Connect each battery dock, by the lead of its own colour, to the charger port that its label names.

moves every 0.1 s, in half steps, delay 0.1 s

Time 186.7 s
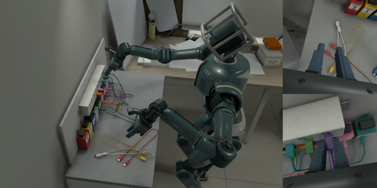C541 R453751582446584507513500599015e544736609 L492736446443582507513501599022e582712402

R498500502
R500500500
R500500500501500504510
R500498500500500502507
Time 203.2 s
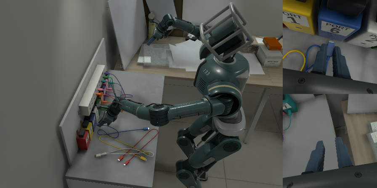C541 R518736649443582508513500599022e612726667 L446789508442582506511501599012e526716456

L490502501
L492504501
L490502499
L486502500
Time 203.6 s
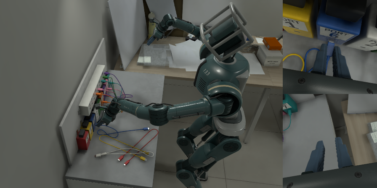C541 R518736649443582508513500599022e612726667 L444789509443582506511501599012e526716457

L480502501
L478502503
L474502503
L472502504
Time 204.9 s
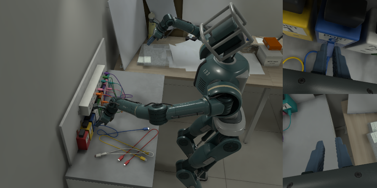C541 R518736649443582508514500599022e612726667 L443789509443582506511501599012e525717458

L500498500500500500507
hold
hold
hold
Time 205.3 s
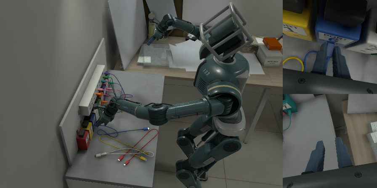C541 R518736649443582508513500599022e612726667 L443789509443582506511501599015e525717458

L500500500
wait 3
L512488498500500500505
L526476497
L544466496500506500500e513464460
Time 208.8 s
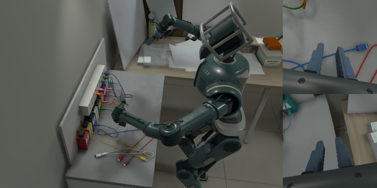C541 R518736649443582508513500599022e612726667 L490781508521582553593501463024e536721434

L526500501500538500500
L526500501500538500500e485494522
L526500499500538500500
L526500501500538500500
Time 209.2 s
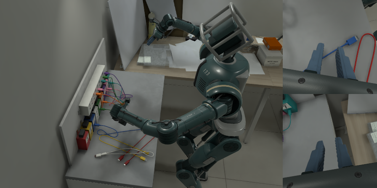C541 R518736649443582508513500599022e612726667 L495781508533582546581501441024e534721437

L526500501500538500500
L526500501500538500500
L526500501500538500500
L526502501500538500500
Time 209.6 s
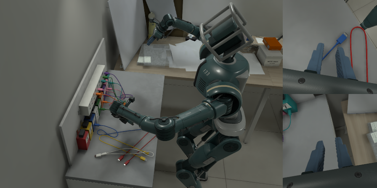C541 R518736649443582508513500599022e612726667 L501781508546582533558501419024e532722443

L526504501500538500500
L526506501500538500500e491498521
L526510501500538500500e491496521
L528518500500538500500
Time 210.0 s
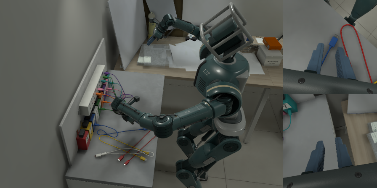C541 R518736649443582508513500599022e612726667 L507782509553582519533500406024e530721447

L528528500500534500500
L518536500500522500500
L508538499500512500500
L502526500
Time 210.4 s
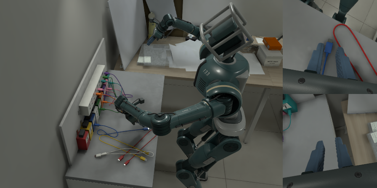C541 R518736649443582508513500599022e612726667 L511787509556582508513500401024e529724450

hold
hold
hold
L504508499
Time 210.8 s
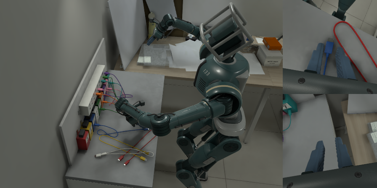C541 R518736649443582508513500599022e612726667 L512791509556582507511500401024e529725451

L508516501
L508522501
L506524501
L504522499
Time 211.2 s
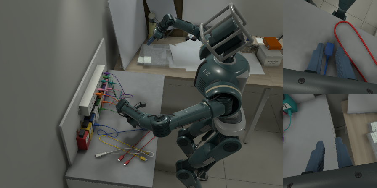C541 R518736649443582508513500599022e612726667 L513795509556582507511500401024e529728451

L502516500
L500508500
hold
hold
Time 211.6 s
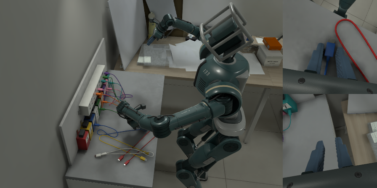C541 R518736649443582508513500599022e612726667 L513797509556582507511500401024e529729451

L500500500500500500476
hold
hold
hold
hold
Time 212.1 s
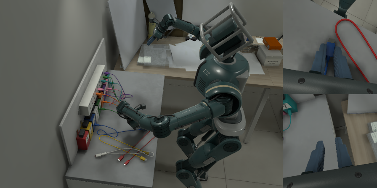C541 R518736649443582508513500599022e612726667 L513797509556582507511500401015e529729451

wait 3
L500484500e498484498
L498466500
L496444503500492500500
L495432505500482498500
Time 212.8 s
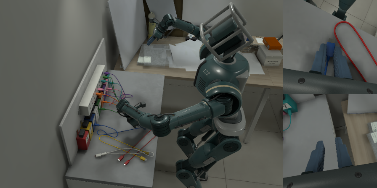C541 R518736649443582508513500599022e612726667 L513791509556582508513500401015e529725450

L489434508500470498500
L485448510500464500500
L483458512500462500500e509480477
L484466514500462500500e508482481
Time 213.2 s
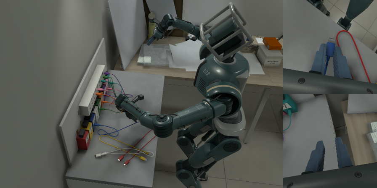C541 R518736649443582508513500599022e612726667 L510779511553582521537500407015e531720444

Re500502500 L482470516500462500500e508484481
L480472517500462500500e508488483
L478472517500462498500e506486485
Re500500500 L478472519500460500500
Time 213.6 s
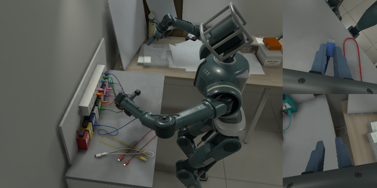C541 R518736649443582508513500599022e612726667 L506772515545582535562500421015e532717441

L478474517500460500500
L478472517500462500500
L480474517500462500500
L478472517500462500500
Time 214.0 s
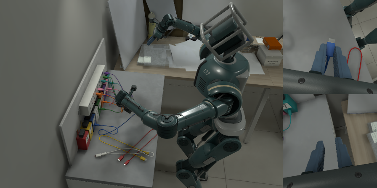C541 R518736649443582508513500599022e612726667 L502767518533582547582500442015e534714438

L478472519500462500500
L478474519500462500500
L478474517500462500500
L478472517500462500500
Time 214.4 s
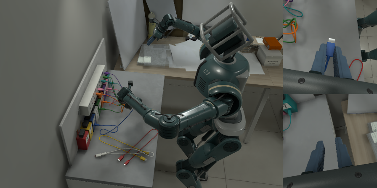C541 R518736649443582508513500599022e612726667 L498762522520582553593500464015e535712436

L478472517500462500500
L480474519500462500500
L480474517500462500500e504470499
L478474517500460500500
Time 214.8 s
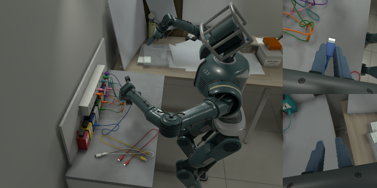C541 R518736649443582508513500599022e612726667 L493756526505582557600500492015e536708435

L478472519500460500500
L478472519500462500500
L478474519500462500500
L476476519500462500500
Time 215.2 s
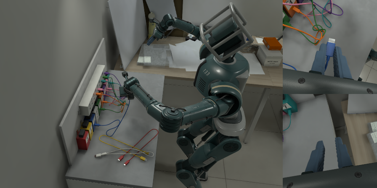C541 R518736649443582508513500599022e612726667 L488749530486582556597500524015e536700436

L476478519500462500500
L477478521500462500500e495460527
L475482521500460500500
L473484522498460500500
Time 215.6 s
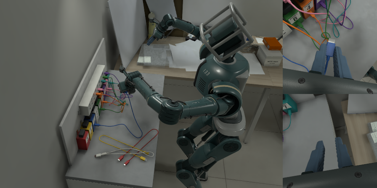C541 R518736649443582508513500599022e612726667 L483744534471582550587500550015e535693442

L471488522498460500500
L471488524500462500500
L471492524500462500500
L471492524500460500500e493470555
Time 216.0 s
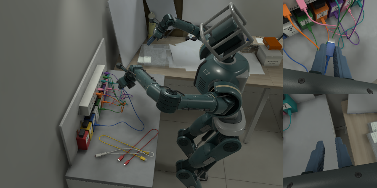C541 R518736649443582508513500599022e612726667 L476742539458582539569501572015e533687452

L469494524500460500500e494472559
L471496524500462500500e492480562
L471500524500462500500
L469504522500460502500
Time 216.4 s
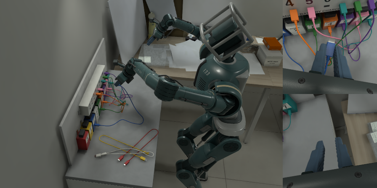C541 R518736649443582508513500599022e612726667 L471741544450582528549500587015e532683461

L467510523500460500500
L463518523500462500500
L454530522500468500500
L448538519500474500500
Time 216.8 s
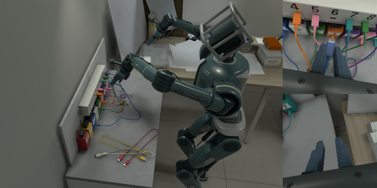C541 R518736649443582508514500599022e612726667 L462745549443582511520500598015e529685479

L453534512500484500500e493532551
L467524506
L482508502
hold
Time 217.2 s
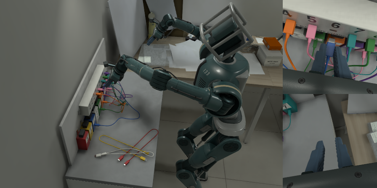C541 R518736649443582508513500599022e612726667 L454750551443582507513500599015e528691487

hold
hold
L492498501500498502500
L484496502
L484500502500498502500
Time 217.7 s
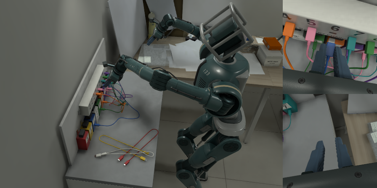C541 R518736649443582508513500599022e612726667 L452749551442581507512500599015e528691488

L488502502
L490504501
L490504501
L490502501
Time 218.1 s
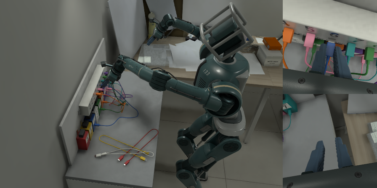C541 R518736649443582508513500599022e612726667 L450750551441581506511500599015e527693489

L486502502
L480502503
L476502503
L472502504
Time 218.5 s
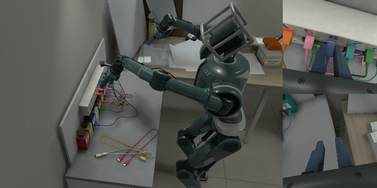C541 R518736649443582508513500599022e612726667 L449750551443582506511501599015e527694491

L470502502
L474502501
hold
hold
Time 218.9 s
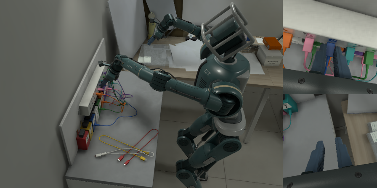C541 R518736649443582508513500599022e612726667 L448750552444582506512501599015e527696493

L486502502
L498502500
L500502500
L500502500500500502510
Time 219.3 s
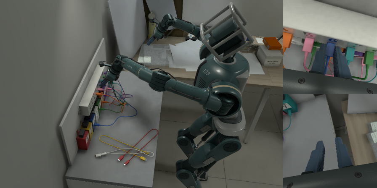C541 R518736649443582508513500599022e612726667 L448750551442581506512500599015e527695491

L500500500500500500507
hold
L500500500
hold
hold
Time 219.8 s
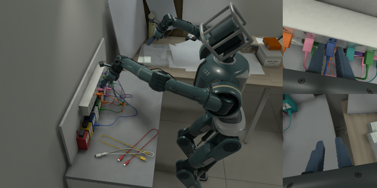C541 R518736649443582508513500599022e612726667 L448750551442581506512500599022e527695491

L510488499
L522472497500500500503
L541456489e512448470
L555454477
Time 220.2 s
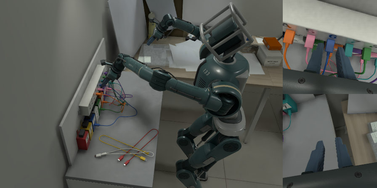C541 R518736649443582508513500599022e612726667 L453745551442581506512500599025e528689487

L556466448500498498500
L544486422499496496500
L529498401499494494500e517472411
L521504396499494494500
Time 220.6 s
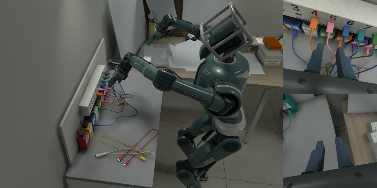C541 R518736649443582508513500599022e612726667 L463741536443582505509500600025e532680471

L515506395499494494500
L513508395499494492500
L512508394499494492500e526500420
L513510395499494494500e530500423
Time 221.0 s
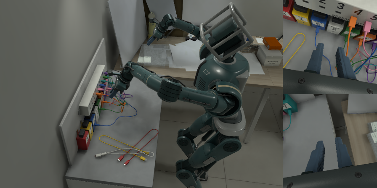C541 R518736649443582508513500599022e612726667 L466742513447585502505500600025e536679452

L509516396499494494500e529508428
L501526399499494492500e523530428
L490540409499494492500e512548440
L481556418499494494500
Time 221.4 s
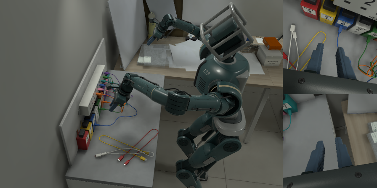C541 R518736649443582508513500599022e612726667 L466747492451587500501500600025e541685437

L472568425499494494500
L469572431499494494500e493554479
L467576434499494494500
L469576431501492494500
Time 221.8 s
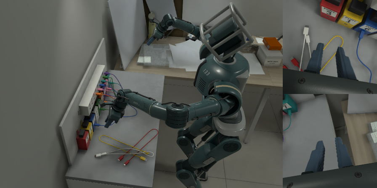C541 R518736649443582508513500599022e612726667 L460763477455589498497501600025e541696432

L469574431501494494500
L469576435499494496500
L473578445499496496500
L480576458
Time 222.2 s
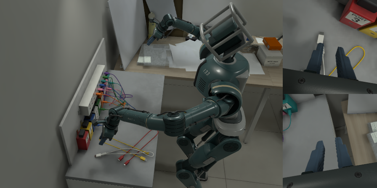C541 R518736649443582508513500599022e612726667 L454779463459591496493501600025e539706432

L489564475500498500500e489530509
L497548490500498500500e491514511
L500524500e495508507
hold
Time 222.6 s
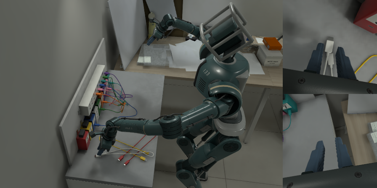C541 R518736649443582508513500599022e612726667 L452789460460591496492501600025e537710433

hold
hold
L496512501500500498500
L492526499501500494500
L494530501
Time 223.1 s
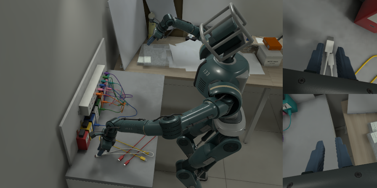C541 R518736649443582508513500599022e612727667 L452791460461592496492501600025e536712435

L498526500
L500514500
hold
hold
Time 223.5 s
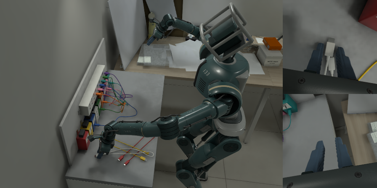C541 R518736649443582508513500599022e611727667 L451796460462592497492500600025e535714436

L500500500500500500475
hold
hold
hold
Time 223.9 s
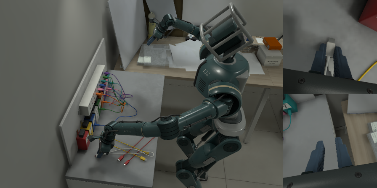C541 R518736649443582508513500599022e611727667 L451796460462592497492500600015e535714436

hold
hold
hold
hold
L500482500
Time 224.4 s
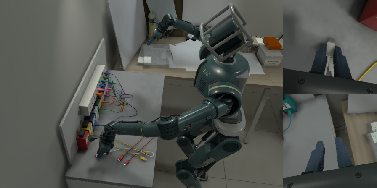C541 R518736649443582508513500599022e611727667 L451796460462592497492500600015e535714436

L500462500
L505436505498500502500
L512416515499502504500e516450482
L520404526499506506500
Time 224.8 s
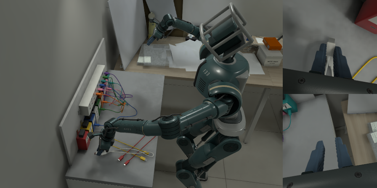C541 R518736649443582508513500599022e612726667 L452786461461592496492501600015e537708433

L529402537499510508500
L536406544499510508500
L539408549501510510500e528456480
L536412558501510510500
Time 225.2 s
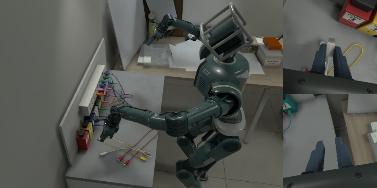C541 R518736649443582508513500599022e612726667 L458765469455589498498501600015e543698428

L529420569499510510500
L511438585501510508500
L492456596501510508500e472472548
L475476602501510510500e460478566
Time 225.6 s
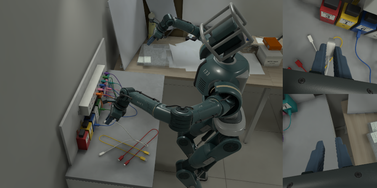C541 R518736649443582508513500599022e612726667 L463750485449586503506500600015e542691433

L465490603501510510500
L456500597501508508500
L452506583501506506500
L459512554
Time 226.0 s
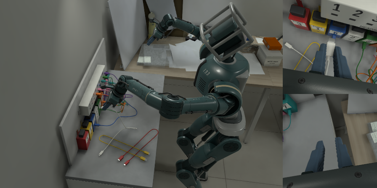C541 R518736649443582508513500599022e612726667 L456748503445583505511501599015e535690445

L467514526
L481508507
hold
hold
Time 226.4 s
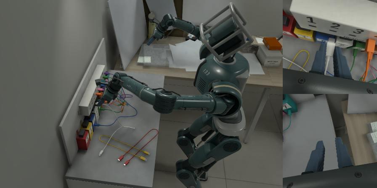C541 R518736649443582508513500599022e612726667 L449750511444582506513501599015e530693453

hold
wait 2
L500500498
hold
hold
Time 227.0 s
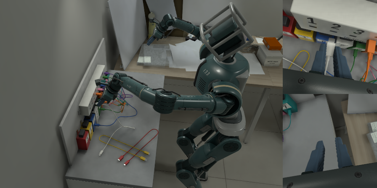C541 R518736649443582508513500599022e612726667 L449750511443582507513501599015e530693453

hold
L492498501
L484498502500500502500
L484500504
L488502504
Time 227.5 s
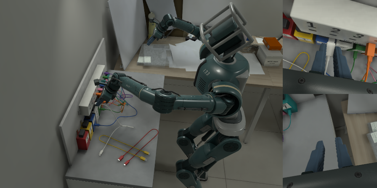C541 R518736649443582508513500599022e612726667 L447750511443582506513501599015e530694454

L490504501
L490504501
L490502501
L486502502
